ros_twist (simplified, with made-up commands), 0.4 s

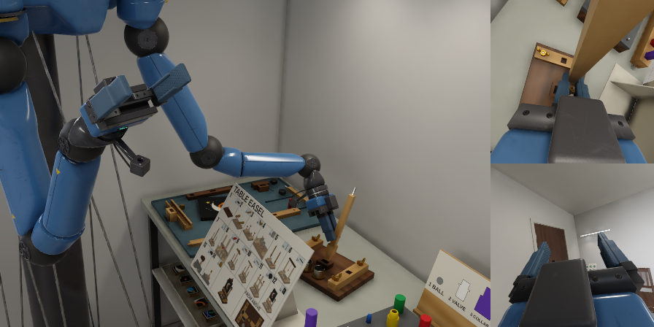R 528 -279 765, 80 -12 59, -14 -99 0, 94. L 544 478 146, 55 -27 -79, -19 -96 19, 15. Base. Camera 983 -799 943, -47 79 -40, 85 52 3

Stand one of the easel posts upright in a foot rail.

right_twist: {linear: {x: 0.000, y: 0.000, z: 0.000}, angular: {x: 0.00, y: 0.00, z: 0.00}}
right_gripper: {position: 0.094}
left_twist: {linear: {x: 0.119, y: -0.013, z: -0.033}, angular: {x: 0.32, y: -0.40, z: -0.18}}
left_gripper: {position: 0.000}
cmd_vel: {linear: {x: 0.000, y: 0.000}, angular: {z: 0.000}}
